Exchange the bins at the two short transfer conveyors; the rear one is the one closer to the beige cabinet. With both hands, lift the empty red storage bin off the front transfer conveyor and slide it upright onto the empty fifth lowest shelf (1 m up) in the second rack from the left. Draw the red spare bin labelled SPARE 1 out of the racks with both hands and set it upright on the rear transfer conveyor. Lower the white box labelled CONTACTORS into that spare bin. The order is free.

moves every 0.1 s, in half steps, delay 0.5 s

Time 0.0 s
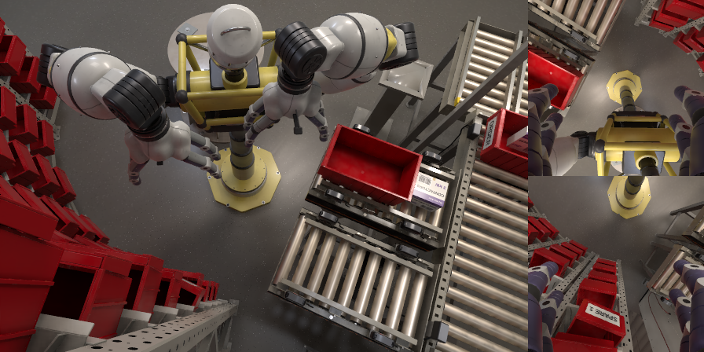C569 R442715337500600500599500510201t529383735i529616735m471616735r471384735e361688401 L522715369500600500401500490202t529617735i529383734m471383734r471617734e607688428

hold
R505502503501496498500 L511504497500500504500
R516506509503492495500 L524508493498498512500
R531512515505486491500 L545514488497498521500
R542516519508482486500 L561518488497498530500
R549520518510478482500 L568520487497498535500e624562523
R551522519512476482500 L572522489498498538500e626572528
R555524521511476481500 L574524497501498539500e628584529
R561524517512476479500 L579526502503498540500e625594530
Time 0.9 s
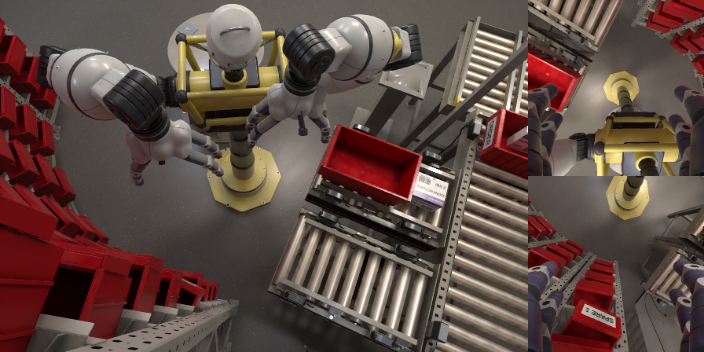C569 R444716338503600501599497514201t529383735i529616735m471616735r471384735e360688400 L525716368495600499401495489202t529617735i529383735m471383735r471617734e611690429

R565524515512476477500 L579524506504498539500e614598533
R565526515513476475500 L577526513506500540500e605604537
R568530512513476473500 L578528520508500539500e599608540
R574532511513476473500 L580530525511500538500e590610544
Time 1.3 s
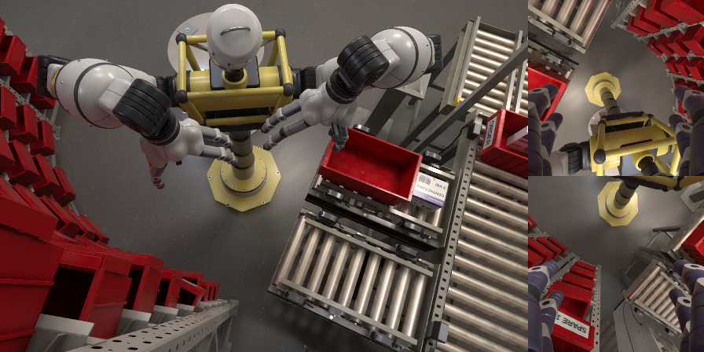C569 R455721343513599509594485530201t529383735i529616735m471616735r471383735e358692395 L538721365471596496405470489202t529617735i529383735m471383735r471617734e635702433

R578534511513476473500 L580530533513502539500e581612549
R584536509512476470500 L583534541516502538500e573616554
R587538507512478470500 L581536549519502536500e561608559
R587540507513480468500 L577538556522504535500
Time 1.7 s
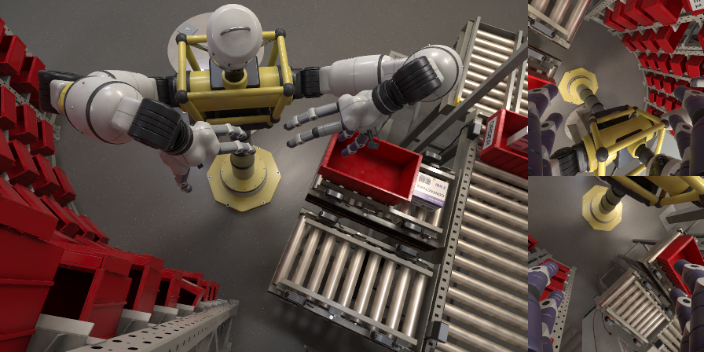C569 R471727347527594521582466547201t529383735i529616735m471616735r471383735e358699385 L555727368442581498419442486202t529617735i529383735m471383735r471617735e665728442

R590544506511480467500 L575542564526504532500
R596546504509480466500 L576546569527502531500
R596548504509482466500 L572548573529502527500
R595548506508484465500e524568444 L569550579529502525500
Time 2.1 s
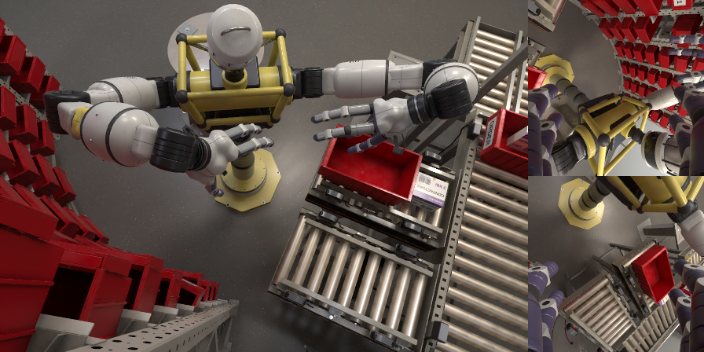C569 R487733350538587533566450556201t529383735i529616735m471616735r471383735e360706377 L570732375424565504436426481202t529617735i529383735m471383735r471617735e678747451

R592548507507486467500e525568450 L565552581530502524500
R592550507507486467500e530572450 L563556585532500520500
R593552510504488468500e531574451 L560558583532498517500
R589552508503490470500e533574456 L554560580531498515500
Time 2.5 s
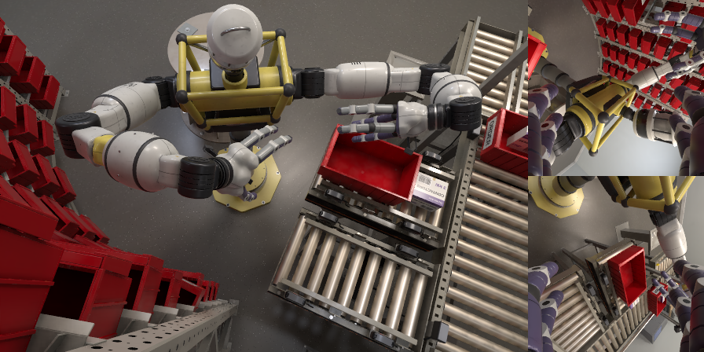C569 R508742352549575545544434561201t529383735i529616735m471617735r471383735e366718364 L585740390411543513455416468202t529617735i529383735m471383735r471617735e688771467

R585552512502490471500 L550564580533498511500e481594590
R585554512500492470500 L549568581534496509500e472594589
R585554515499492472500 L548572579534494509500e462588598
R583554516499494472500 L545574577534492509500e453582602
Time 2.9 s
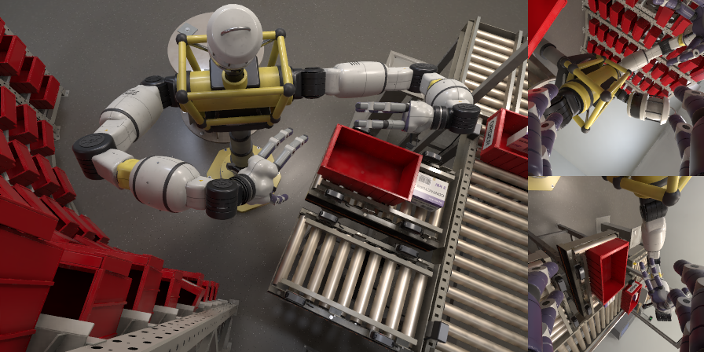C569 R528752354558560555519424563201t529383735i529616735m471617735r471383735e374732353 L598750407404523517471419448202t529617735i529383735m471383735r471617735e692794487

R579554518497494473500 L541576575532490504500e448570599
R576556519496494475500 L540578572533488502500e441560600
R578558524495496477500 L539584571533486502500e433550602
R578556529495496477500 L539586567532486499500e431540597
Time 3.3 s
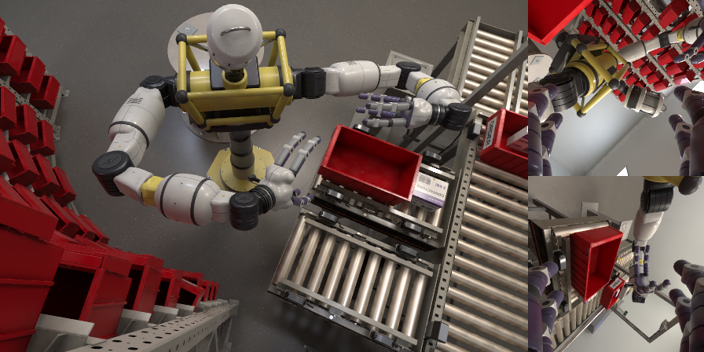C569 R547762357563548561497423563201t529383735i529616735m471617735r471383735e384747344 L609764424402509516483432429202t529617735i529383735m471383735r471617735e687816508

R572556530494496478500 L534586562531484497500e431524592
R570558527494496478500 L532588558532482495500e429516589
R566556529491496479500 L530588553530482496500e431508581
R562552532492498482500 L529586548526482494500e437500570
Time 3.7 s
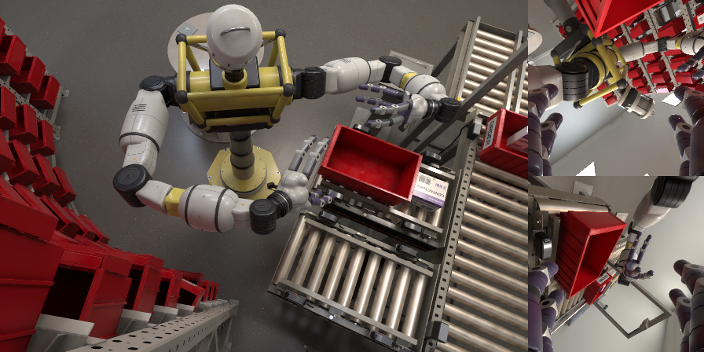C569 R564773361567537564479427565201t529383735i529616735m471617735r471383735e395763339 L618780440400499506495452412202t529617735i529383735m471383735r471617735e675834532

R549544527493500485500 L521570537523484492500e451496553
R536534522494500490500 L515554527518488492500e463482546
R522520514497500494500 L508534514511494492500e485470528
Le498478512
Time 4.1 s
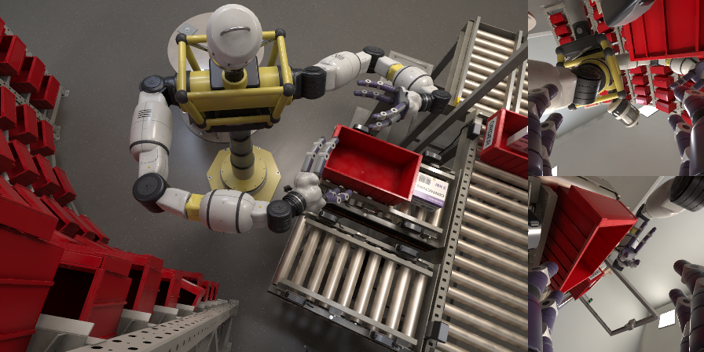C569 R580785367569530566463435567201t529383735i529616735m471617735r471383735e407777337 L625799452400498491510475404202t529617735i529383735m471383735r471617735e658841555

hold
hold
R502502501 L501502498
R503516506 L499516493e504482505
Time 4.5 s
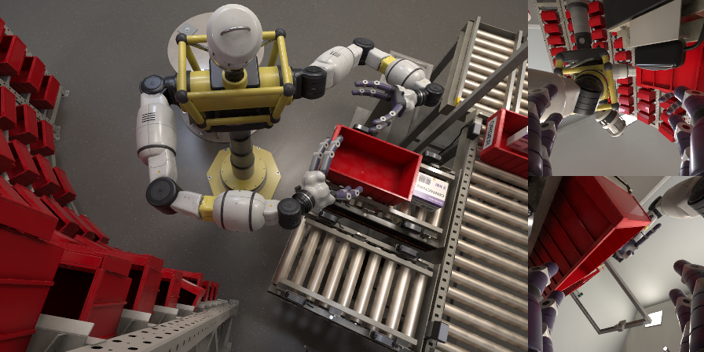C569 R589793373570526567456443569201t529383735i529616735m471617735r471383735e415788337 L630813459402502479521490403202t529617735i529383735m471383735r471617735e645840568

R504532514 L496532486499500497500e507458513
R508542523 L491542479e510440515
R511546529 L488544473e519428508
R512536532503498499500 L488534468e522432501
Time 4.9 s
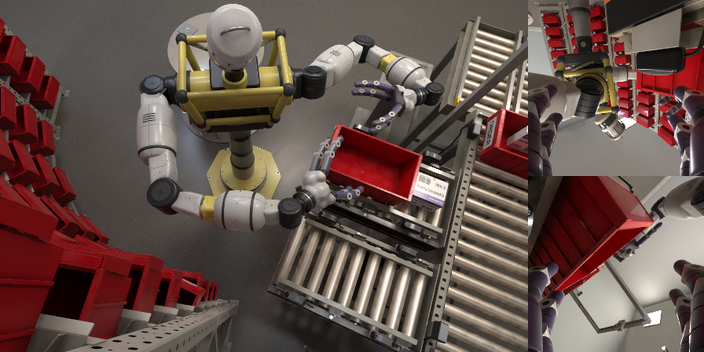C569 R590793373570526566455443569201t529383735i529616735m471617735r471383735e416789337 L630814459402504479521490403202t529617735i529383735m471383735r471617735e644838570

R514526533 L486524467e524456490
R512512527504494497500 L489512471502502496500e522482485
R510502524505490498500 L492500477502504496500e522492480
R507486524508490498500 L490484481502504496500e518492485
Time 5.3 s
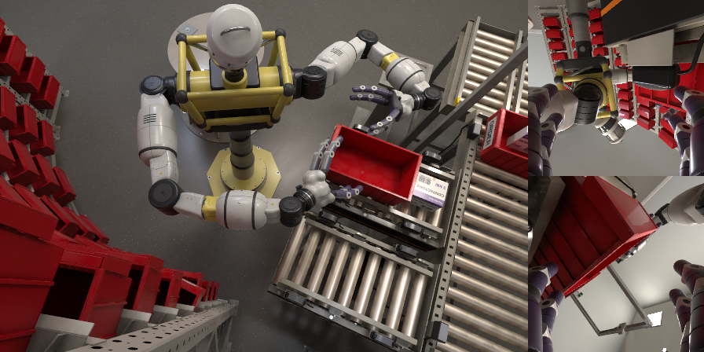C569 R591800377570526566455443569201t529383735i529616735m471617735r471383735e416792337 L628821456402504479520489403202t529617735i529383735m471383735r471617735e646830571

R502470526508490498500t500507503r500506502 L485466485t500509497r500507498e514492487
R490444526507490495500t500512505r500511505 L480440491497506496500t500511496r500509497e517488486
R484422525506490494500t500516507r500515506 L479422493496506495500t500515495r500512496e516486488
R478410524506490494500t501519508r500517507 L474410490t500517494r500514495e518486485
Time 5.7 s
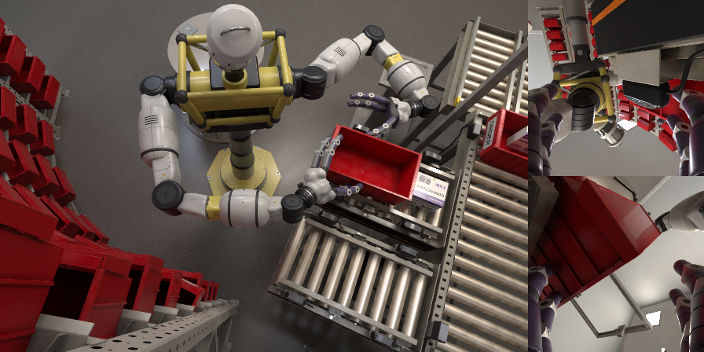C569 R593804381570524567454443568201t529377732i529616735m471617735r471378733e418797338 L626826449402504481519489402201t529610737i529383735m471383735r471611736e652821569

R471398523506492494500t501521508r500518507 L466400488496506500500t500518494r500515494e519488481
R460394519506492494500t501522508r500520508 L459396482495508502500t500519494r500517494e529486472
R452396517507492495500t500523508r500520508 L454398475496510503500t500519493r500517493e538484464
R445406513509494496500t500524507r500521507 L448404467497512505500t500519493r500517494e547484452
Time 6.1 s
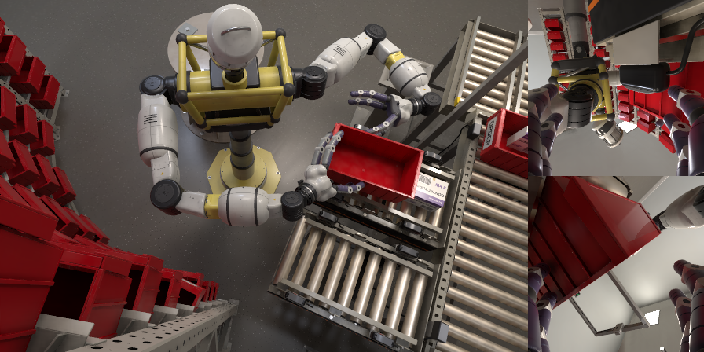C569 R592796382570524567454443569201t529372730i529616735m471617735r471373730e417793337 L624817449402507481518490402199t530607737i529383735m471383735r471609737e652819569

R439408512507496495500t500524507r500521507 L441408458497514505500t500518493r500516494e555484441
R428418511507496495500t500524507r500522507 L433420452497516505500t500518493r500516494
R420428509507496495500t500523507r500521507 L427430446498518504500t500517492r500515493
R415444506509496496500t500523507r500521507 L421442441498520504500r500515493
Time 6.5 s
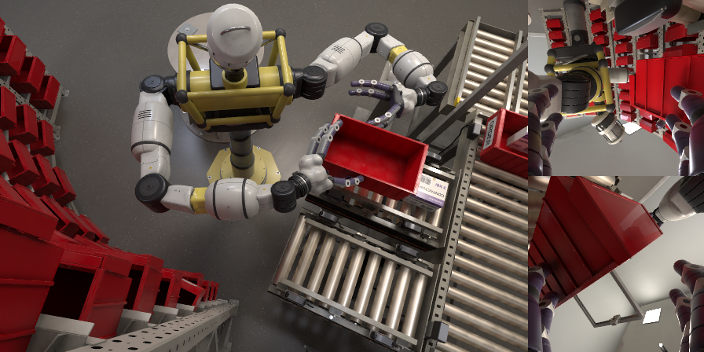C569 R584776381574526563457446572201t530376732i529617735m471617735r471377732e408779337 L618796447402509483516489402202t530612736i529383735m471383735r471613736e654815568

R411456504510496494500t500523507r500521507 L418452437500522504500
R409468503510498494500 L415466435501522503500e574478381
R405478503509498496500t500523507r500521507 L412474431501522503500
R407488504507498495500 L409484432501524503500
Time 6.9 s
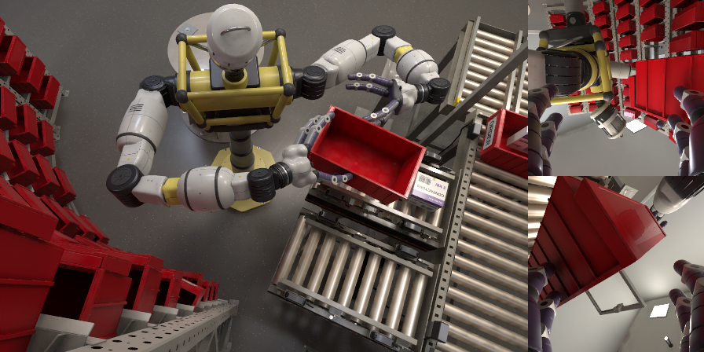C569 R568758377580528553466447578201t529381733i529617735m471617735r471380733e390763338 L606778441401509489510488401202t530616735i529383735m471383735r471616735e662812560

R407494504507498495500t501524507r500521507 L408492431499524502500
R407506504507498495500r500522507 L406500430500524500500r500515494
R407510504508498493500 L405504432500524500500t499515495
R408516506508498493500t500524508 L404510434500524500500
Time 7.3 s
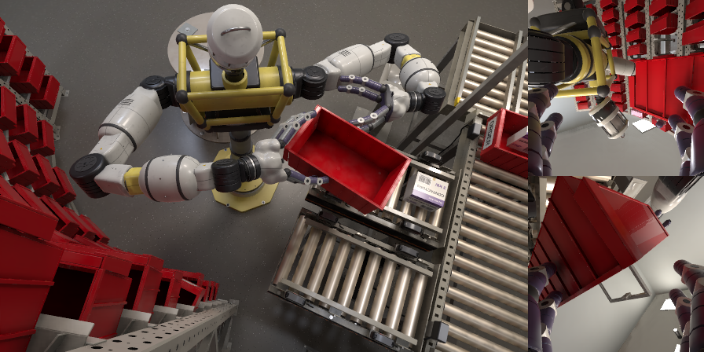C569 R547749370586529541478448582201t529382734i529616735m471617735r471382734e363753344 L591770430400508499500488401202t530617734i529383735m471383735r471616734e674807543

R408522506510498494500 L402516433500524500500r500515494
R409526507508498493500 L401520435500524500500
R413530509508498493500r500522507 L401522439500524500500
R414532512508496493500r500522506 L400526441500526500500
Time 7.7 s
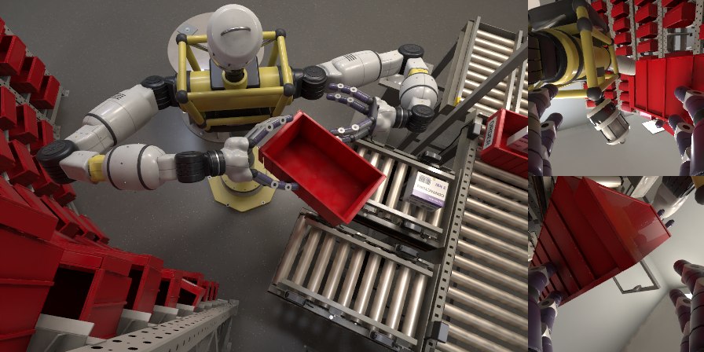C569 R523748365591530528490449586201t530382734i529616735m471617735r471382734e336749355 L574768418401507511488488401202t530617734i529383735m471383735r471616734e685801519

R415534513507496492500t500525507 L398528444498526499500t499514494e487478311
R415538513508496490500 L398530444498526499500e478478315
R415540517508496490500r500522506 L396532448498526499500e466480313
R418542517508494490500 L396532452499524497500
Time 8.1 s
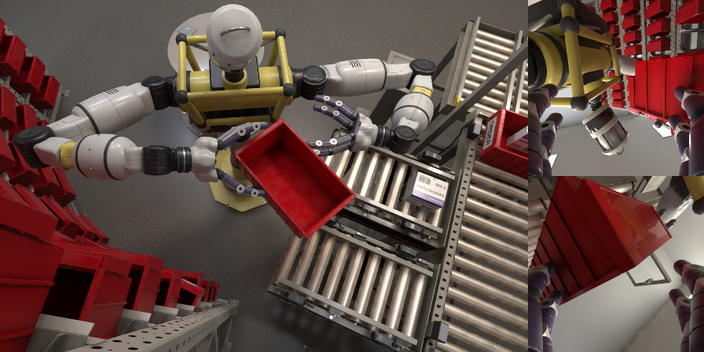C569 R499752360594531515503449586201t530382735i529616735m471617735r471383734e311752370 L556772406403507523476488404202t530617735i529383735m471383735r471617734e691796491

R421542519507494488500 L395534454499524497500
R422542521507494488500 L396534457498524499500
R426542523507492488500 L399534460498524499500t499514493
R436538524508490489500 L406530467498522499500e428498356
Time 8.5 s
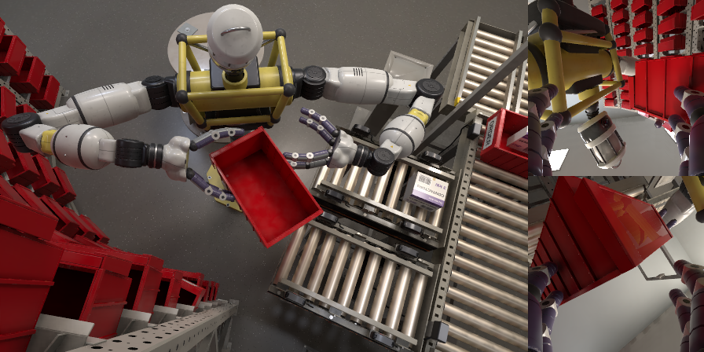C569 R476758358595531502515450585201t530383735i529616735m471617735r471384734e289760389 L538779396407507536464488408202t529617735i529383735m471383735r471617735e690792460

R449536522511490488500 L416526470499520497500
R466528525511488488500r500520506 L430520478499518497500r500516493
R480522523509486487500 L443516483499514497500
R502514522 L462508491499512497500r500517493
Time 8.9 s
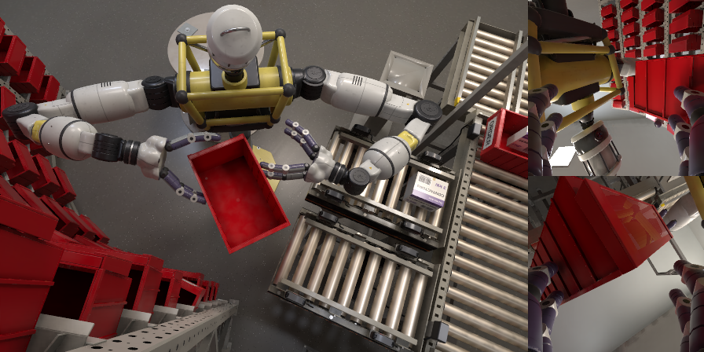C569 R453766358595531491524451584201t530383735i529616735m471617735r471384735e273774409 L519787388412507546453487413202t529617735i529383735m471383735r471616735e682792431

Rr500519506 Lt500515494
hold
R530504516t499524506 Lr500518492
Rr500519507
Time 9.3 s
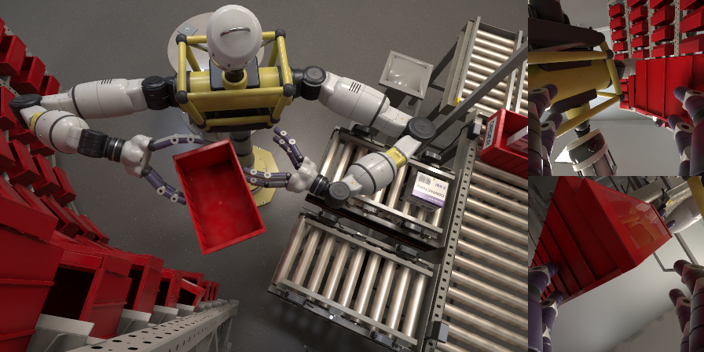C569 R437772359594530485529451582201t530383735i529617735m471617735r471384735e265787428 L506793384416507554446487417202t529616734i529383735m471383735r471615735e672794411

Lt500515495r500518492
Lr500518492
Rt500524506r500519506 Lr500518492
hold
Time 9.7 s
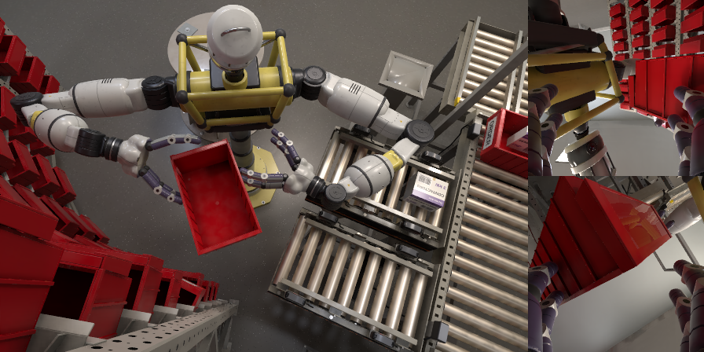C569 R435773359594530484529451582201t530383735i529616735m471617735r471384735e263789432 L504794384416507554446487417202t529616734i529383735m471383735r471615735e670794408

hold
Le475470466
Re506492476 Le472456464
Rt499523507 L482496495e472448464
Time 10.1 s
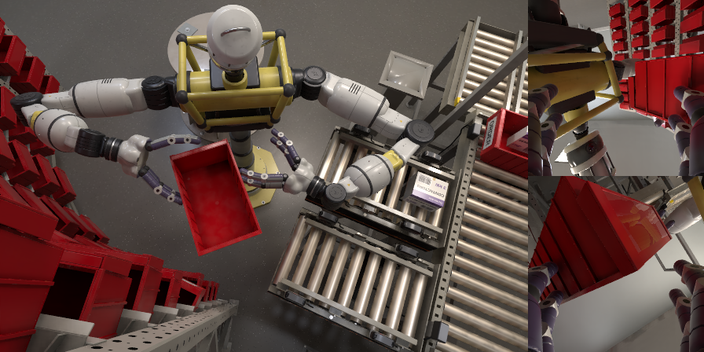C569 R435773359594530484529451582201t529383735i529616735m471617735r471383735e263789432 L504794384416507554446487417202t529617735i529383735m471383735r471616735e670794408

Le470448463
Rr500519505 Le469446465
Le467444464
Le466444463
Rr500520506 Le466446463
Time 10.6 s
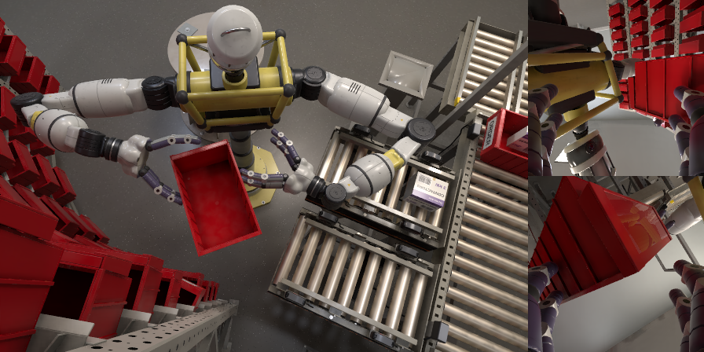C569 R435773359594530484529451582201t530384734i529616735m471617735r471383735e263789432 L504794384416506554446487417202t529617735i529383735m471383735r471617734e670791408

Lt500514493
hold
hold
hold
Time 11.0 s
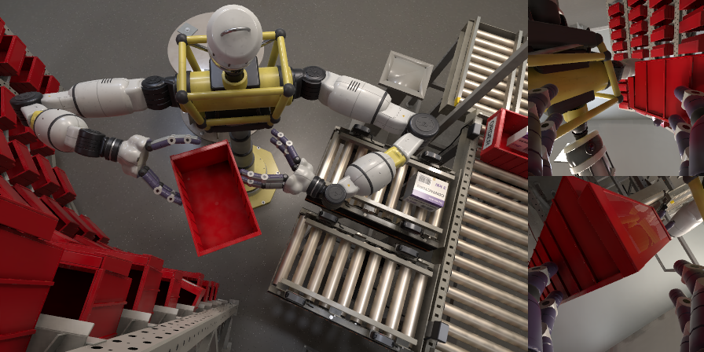C569 R435773359594530484529451582201t529383734i529616735m471617735r471383734e263788432 L504794383416506553446487417202t529617735i529383735m471383735r471617734e670782409

R509512521509482487500 L470502493499514497500t500513495
R492518523509484487500r500521506 L452510487499516497500e444484428
R472524526509488487500t500524507 L433516484499520497500e424484406
R458528527509488484500 L423520483499522497500t500513495
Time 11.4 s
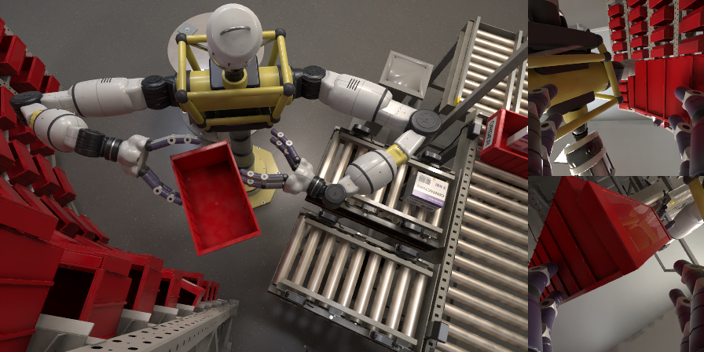C569 R435773359594530484529451582201t529383734i529616735m471617735r471383734e263788432 L504794383416507553446487417202t529618734i529383735m471383735r471617734e669777409

R449532531509490484500 L414526482497522496500
R441540534509490484500 L404532484497524496500
R434540537506490485500e499548598 L395532484499524497500t500512496r500516493e381500389
R431538538504488484500e505548596 L393530487499522497500e377502396
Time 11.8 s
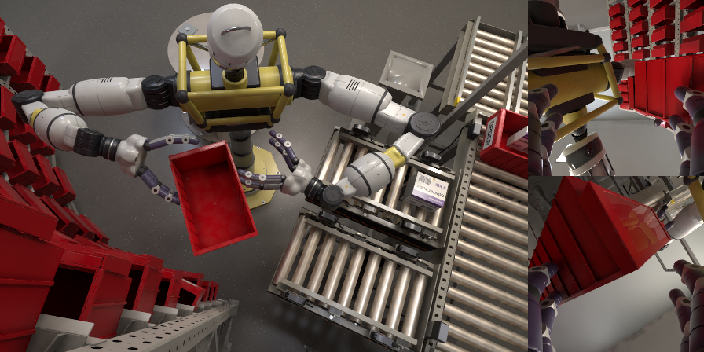C569 R430775360594530482531451581201t529383735i529616735m471617735r471383734e261793441 L500796382417506555445487418202t529618734i529383735m471383735r471617734e664777402

R432536540502488483500e512548595 L392532489496522498500e373504403
R432536540502488483500r500519506e516546591 L390530492496520498500e370512408
R431536542502488483500t499523506e524548586 L387530495498520499500e365514417
R433534543502488483500e527546576 L386528499498520499500e365514426
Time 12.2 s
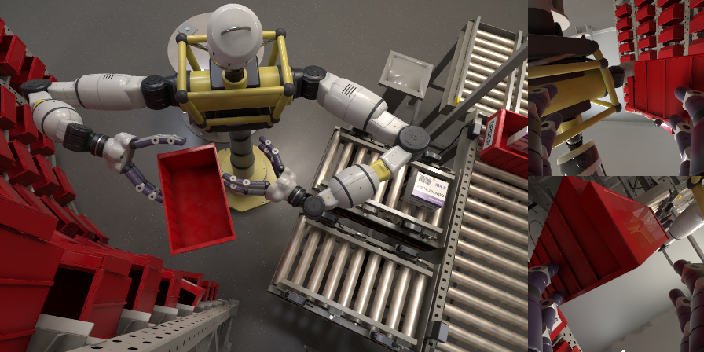C569 R415780362593529476536449578201t530384735i529616735m471617735r471384734e260800460 L487801379422507562438487423202t529617734i529383735m471383735r471617734e652778389

R433534543501488482500e530548571 L387530502497518501500e364514432
R432532545501488482500e533548561 L385528506497518501500
R432530545501488482500t500522506e533548552 L383526506496516500500t500514494
R435528544499488481500t500521506r500518506e533548543 L381522510496516500500
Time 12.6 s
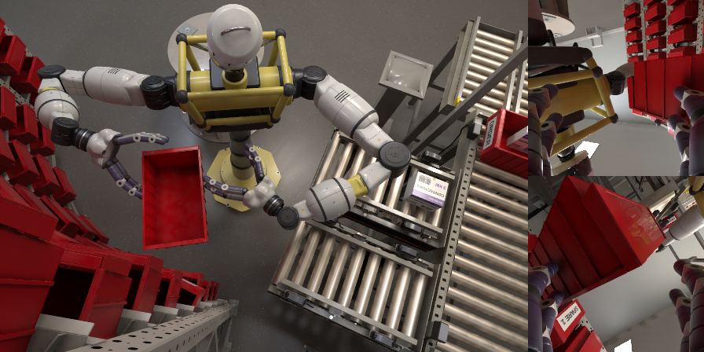C569 R394788368591527469541449576201t530384735i529616735m471617735r471384734e263811489 L468809377428508569431487429202t529617735i529383735m471383735r471617735e632781372

R435524544499488481500e531544535 L380522512497514501500
R434524541498488483500e528538529 L375520511497514501500
R438520534498490483500t500520506e522534519 L374516509497512501500
R443516526498492483500e516532509 L374514506497508501500t500511495r500513494
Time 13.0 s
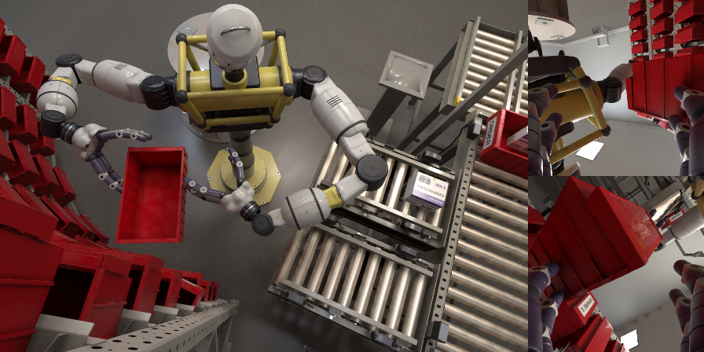C569 R373795376589524462545448573201t529385735i529616735m471617735r471384735e273820513 L448816377433507574426486434202t529616735i529383735m471383735r471617734e610786361

R451512514497492485500e506528497 L379510500499506502500r500512495
R464506499496494486500e497522485 L387504493499504502500t500509496r500510496
R478502477498496487500t499519506r500520507e486514476 L400500482499502502500t500506497r500506497
R492498461497498489500t499518505e477510467 L407496474499500502500t500503499r500502499
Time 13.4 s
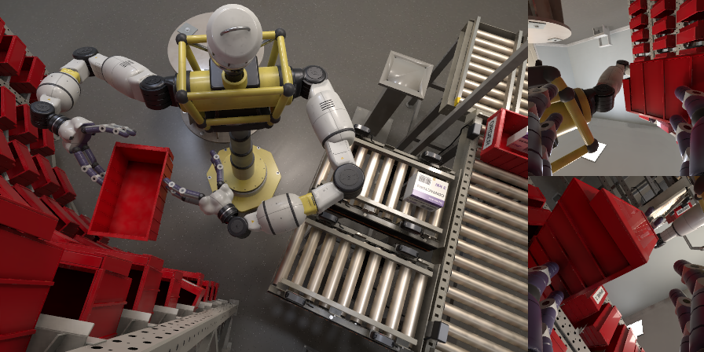C569 R352800384586521454550448569201t530384735i529616735m471617735r471383734e285828531 L427822377436507576424484437202t529618734i529383735m471383735r471619733e589791354

R502496442496500491500t499516505e468506458 L415494460499498502500t500500501r500497501
R509496425497504494500t500514504r500521507e463500455 L422490451501500503500t500497502r500493504
R517496418497504494500t500513504 L433488447500502504500t500494503r500489506
R523496424497502494500t500511503 L445490454498504504500t500492503r500486507
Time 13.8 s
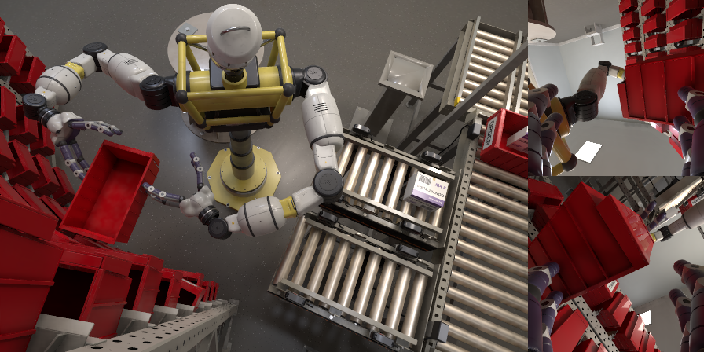C569 R334803387580520444557448563201t530386736i529616735m471617735r471382734e293830541 L405825374432504573428483433202t529624732i529383735m471383735r471626731e572798352

R526496437495498493500t500510503r500520506 L456488467498506504500t500490504r500484507
R527496451493496492500t500509502e470512454 L465488481498512504500t500490504r500482507
R524498470t500508502e478526461 L471492498496516503500t500490504r500482507
Rt500508502e484536466 Lt500491503r500483506
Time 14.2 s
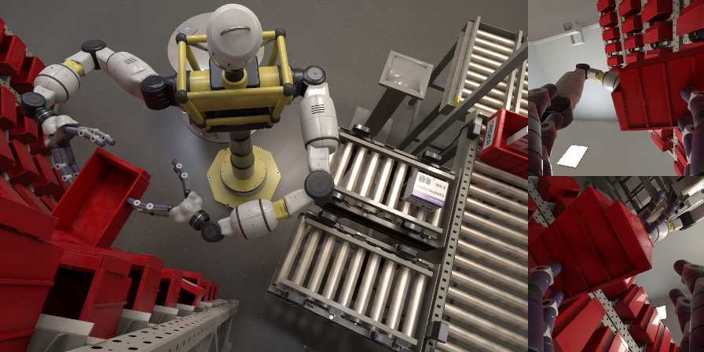C569 R328803376571523433567448553201t529389737i529617735m471617735r471383735e291826540 L390825361421501562439483423202t529627730i529383735m471383735r471632728e564803352

Lr500484506
Rt500509503 L481492522t500494502r500486505
Lt500497501
Rt499509503 Lt500498501r500489504
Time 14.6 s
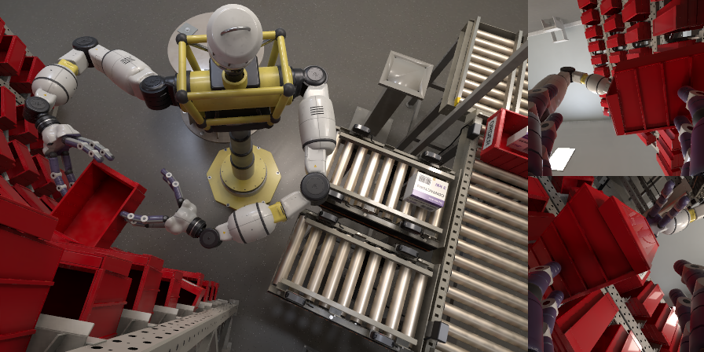C569 R328802362562525426574449544201t529387736i529617735m471617735r471383735e286817536 L383825348415497553448483416202t529620733i529383735m471383735r471623732e560807352

Rr500521506 Lt500499501
Lt500500501
Rr500522506 Lt500501500
R520502493492482493500 L479494525494520499500t500501500r500491503
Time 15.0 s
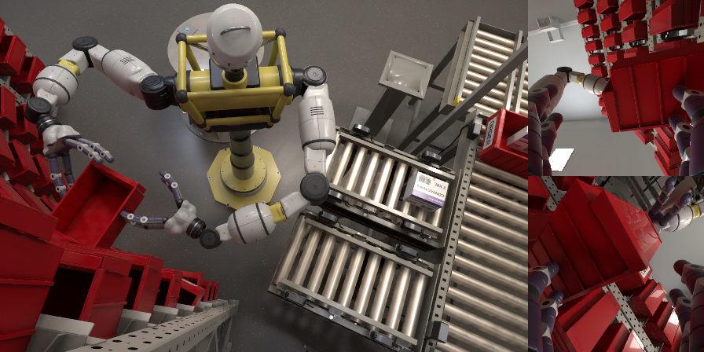C569 R328802362561525425574449544201t530384735i529617735m471617735r471383735e286818537 L383824348415497552449482416202t529614735i529383735m471383735r471616735e561807352

R516502491491480495500 L477496529491516500500t500501500
R515502481t500510504 L472496519491514500500t500501500
R512500466494482494500r500522507 L468496501494514499500r500491503
R507502445495488497500r500523507e457514429 L456496480496514500500t500501499
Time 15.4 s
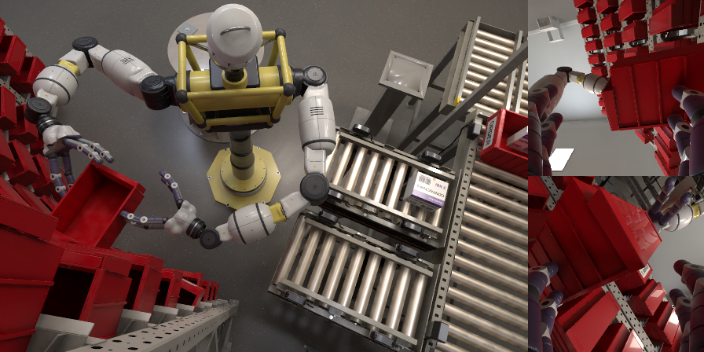C569 R328802362561525425574449544201t529383734i529617735m471617735r471382734e286818537 L383824348415497552449482416202t529614736i529383735m471383735r471615735e561808352

R504504429496492498500 L447498468496510500500t500501499
R503510424498494499500 L440504465498506499500t500501500
R502516421498496499500 L437508465500502500500r500490504
R503520420498498499500r500524508e460494423 L433512468499498502500
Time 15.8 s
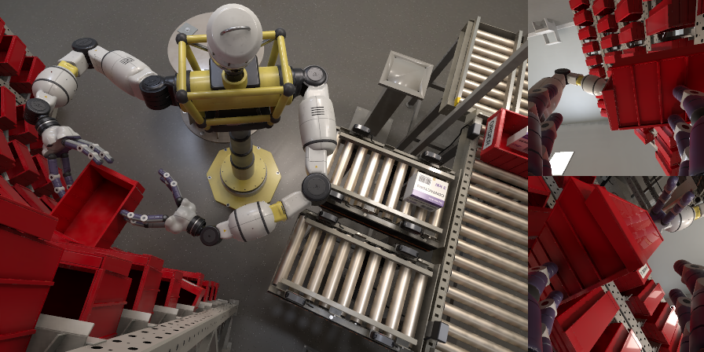C569 R327802361562524425574451546201t529383734i529617735m471617735r471382734e285819535 L381825349413497549453479414202t529615735i529383735m471383735r471616735e562808352

R502520421498498499500r500525508 L429510471497494501500
R502512426498498499500 L430502473499492502500
R504506427498498499500t500512504r500526508 L429496475499490502500r500488505e435502510
R505504432498498499500r500527508 L432494479499490502500t500498501r500487505
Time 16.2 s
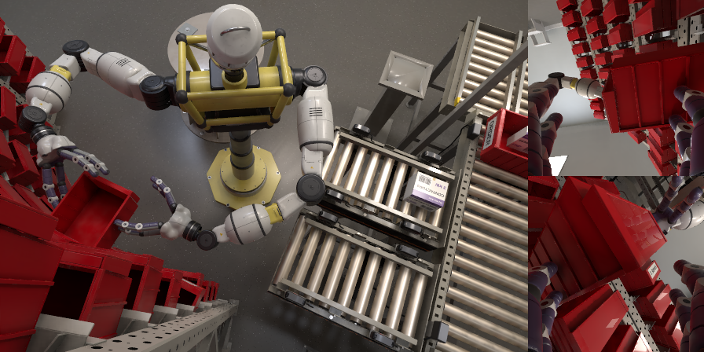C569 R323803348558527424578454543201t529383735i529617735m471617735r471382734e278813526 L375826339410496543459479411202t529617734i529383735m471383735r471618734e556812353

R507502438498498499500 L433490481499490502500t500497501r500486505
R509502446498498499500r500527508e479500443 L439490487501492503500t500496501r500484505
R509502450499498497500r500528508 L441490491501492503500t500495501r500483506
R508504456497496496500t500512503 L447494494502494501500
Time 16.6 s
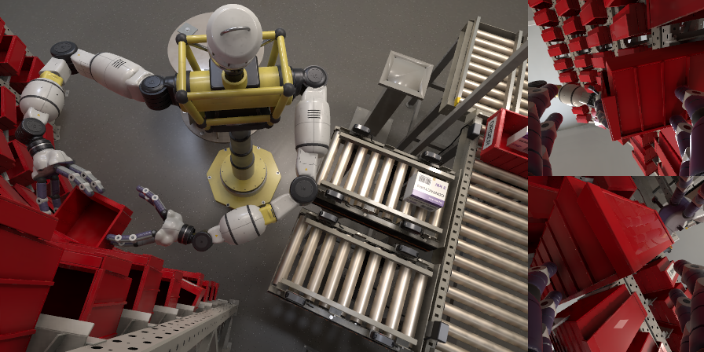C569 R318807332551531420582456536201t529382734i529617735m471617735r471381734e272805515 L364829328404493528474480406202t530619734i529383735m471383735r471619734e550819354

R509502462497496496500r500528508 L451492494502496501500t500495502r500482506
R511500467499496497500 L456492497502498501500t500494503
R510500469499496497500 L457492499500500500500r500481507
R509502471499494497500t500509503 L460492499500500500500r500481507
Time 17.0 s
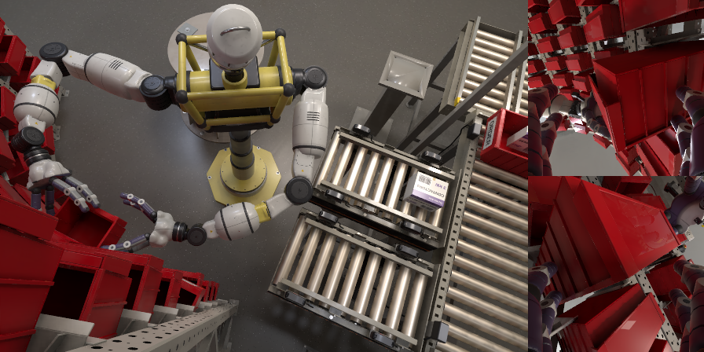C569 R315808320545535418586458529201t530382735i529617735m471617735r471381734e267798505 L354829319401489509493482402202t530620734i529383735m471383735r471621733e546827356

R508504473499494497500 L459494500502500501500t500494502r500481507
R510502474499496497500t500508503 L461494501502500501500r500481507
R512500474499496497500t500507503r500524507 L462494498502500501500r500481506
R512500474e491514470 L462494498502500501500
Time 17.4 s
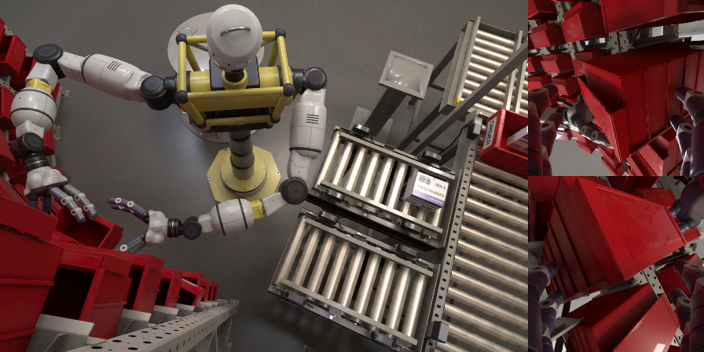C569 R313809312540537417588459524201t530385735i529617735m471617735r471384735e265793499 L347829313401487494508485401202t530619734i529383735m471383735r471619733e541837360

R511500476498494499500t500507502r500523507e492516473 L464496499502500501500
R505500487498496499500t500507502e495512484 L476496503502500501500
R503498495499498502500t500506502e497508496 L493496505502502501500
R496496503r500521506 L506496501502502501500
